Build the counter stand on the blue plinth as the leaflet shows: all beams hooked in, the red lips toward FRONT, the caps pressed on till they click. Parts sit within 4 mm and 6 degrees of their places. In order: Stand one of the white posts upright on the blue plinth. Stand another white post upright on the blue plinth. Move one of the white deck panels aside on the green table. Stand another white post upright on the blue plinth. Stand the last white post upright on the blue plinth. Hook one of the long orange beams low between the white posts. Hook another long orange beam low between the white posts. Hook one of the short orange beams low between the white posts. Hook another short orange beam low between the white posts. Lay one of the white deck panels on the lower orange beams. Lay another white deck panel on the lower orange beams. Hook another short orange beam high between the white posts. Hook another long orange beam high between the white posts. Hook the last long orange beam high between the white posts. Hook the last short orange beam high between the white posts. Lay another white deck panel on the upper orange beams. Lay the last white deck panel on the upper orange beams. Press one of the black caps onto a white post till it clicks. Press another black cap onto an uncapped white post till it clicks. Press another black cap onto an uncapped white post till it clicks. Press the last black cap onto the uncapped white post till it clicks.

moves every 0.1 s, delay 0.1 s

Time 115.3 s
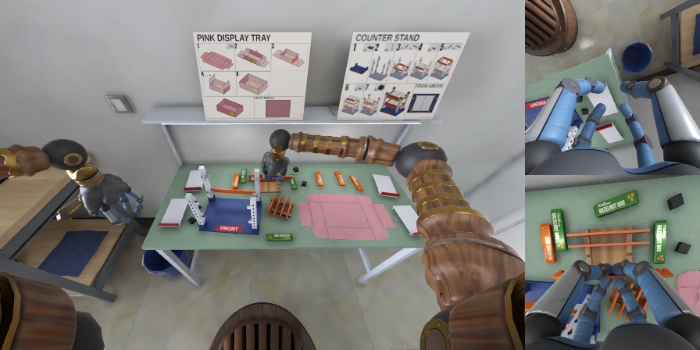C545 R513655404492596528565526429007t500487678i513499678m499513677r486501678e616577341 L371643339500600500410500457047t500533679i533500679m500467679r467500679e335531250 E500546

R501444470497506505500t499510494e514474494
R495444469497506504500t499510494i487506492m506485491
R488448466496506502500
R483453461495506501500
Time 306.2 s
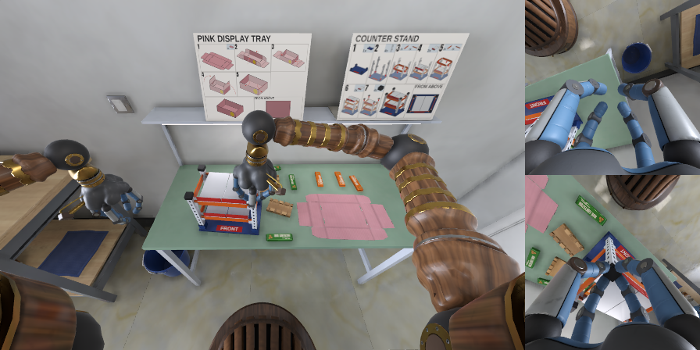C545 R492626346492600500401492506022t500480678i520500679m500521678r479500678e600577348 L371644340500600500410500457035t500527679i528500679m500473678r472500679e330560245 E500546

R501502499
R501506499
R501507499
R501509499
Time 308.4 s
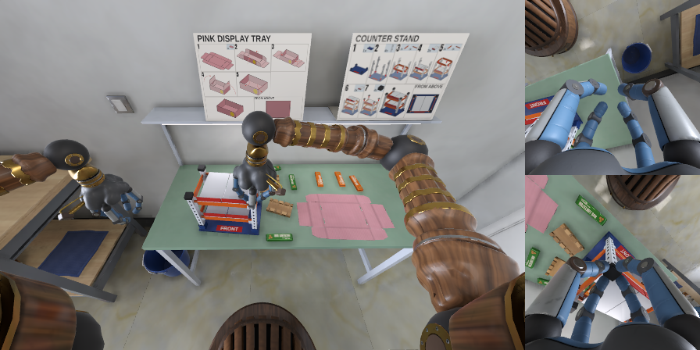C545 R492626346492600500401492506026t500478679i522500679m500523679r477500679e600577348 L371644340500600500410500457035t500527679i528500679m500473678r472500679e330559245 E500546

Rt500498500r497500500
R501500499i502500500m500502500r498500500
R501498499t500499500i502500500e499496501
R502486499t500499500e501491501
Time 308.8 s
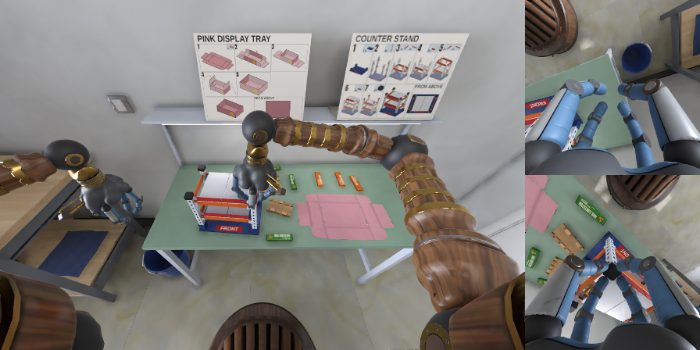C545 R492626346492600500401492506030t500476679i524500679m500525678r475500678e600576348 L371644340500600500410500457035t500527679i528500679m500473678r472500679e330560245 E500546

R506474498e503485500
R523476497500500499500e519475494
R544485496500500498500e538471485
R558492495500500497500t500499500i501500500e551481476
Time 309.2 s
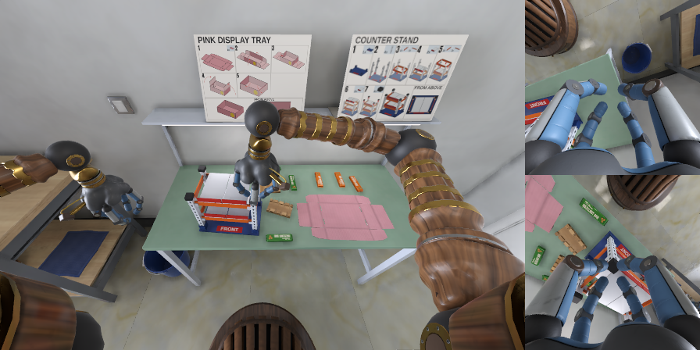C545 R499617345493600501400493506031t500475678i525500678m500526679r475500678e610567345 L372644340500600500410500457035t500527679i528500679m500473678r472500679e331560245 E500546

R564498494499500497500e552496471
R565501494499500496500e551494467
R562501495499501496500e551480462
R551501495499501496500e540484467
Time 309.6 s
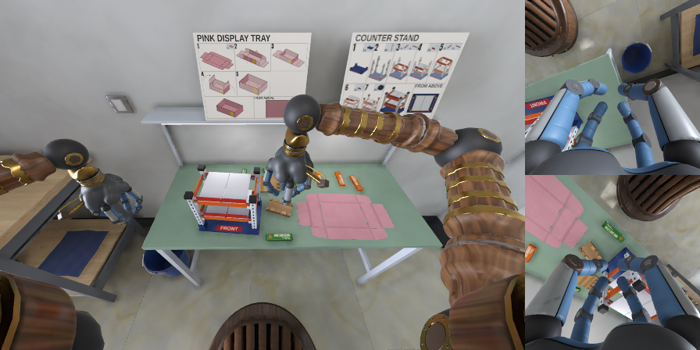C545 R526616344497600501400497506032t500474678i526500678m500526679r475500678e633561330 L371643340500600500410500457035t500527679i528500679m500473678r472500679e330560245 E500546

R538500496e527494475
R520499498e514499487
R507500499
hold
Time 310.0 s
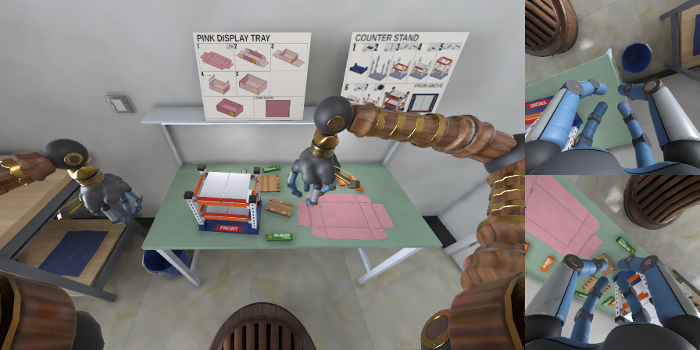C545 R539616343499600500400499506032t500474678i526500678m500526679r475500678e641560323 L371643340500600500410500457035t500527679i528500679m500473678r472500679e330559245 E500546

hold
hold
hold
hold
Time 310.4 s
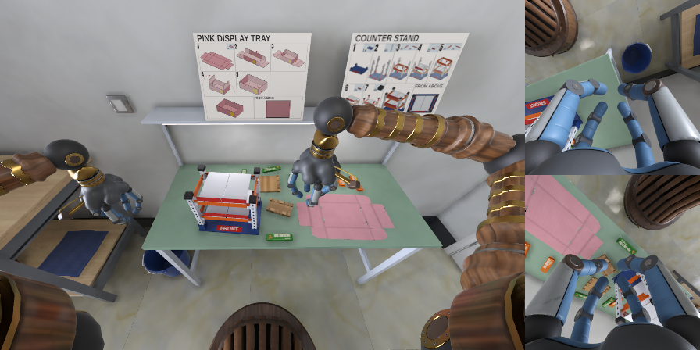C545 R539616343500600500400500506032t500474678i526500678m500526679r475500678e641560323 L371644340500600500410500457035t500527679i528500679m500473678r472500679e330560245 E500546

hold
hold
hold
hold
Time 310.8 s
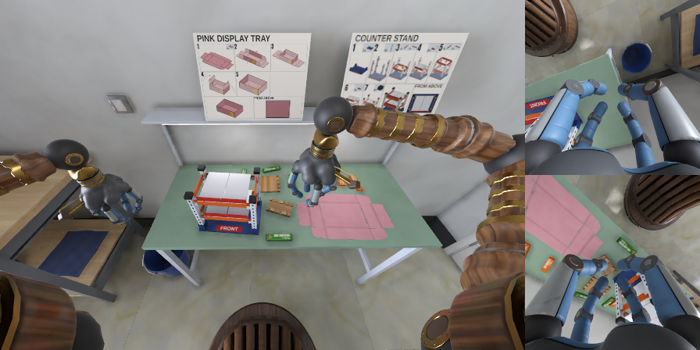C545 R539616343500600500400500506032t500474678i526500678m500526679r475500678e641560323 L371644340500600500410500457035t500527679i528500679m500473678r472500679e330560245 E500546

hold
hold
hold
hold
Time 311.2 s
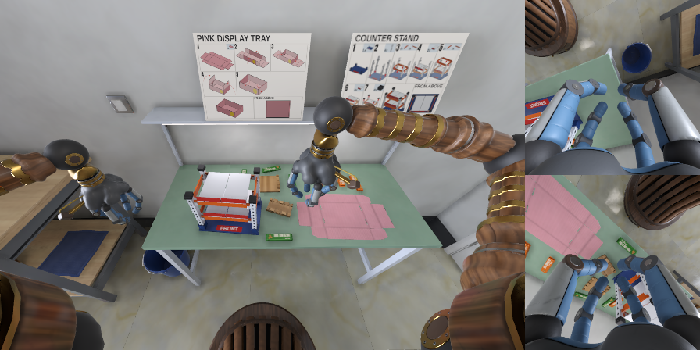C545 R539616343500600500400500506032t500474678i526500678m500526679r475500678e641560323 L371644340500600500410500457035t500527679i528500679m500473678r472500679e330560245 E500546

done
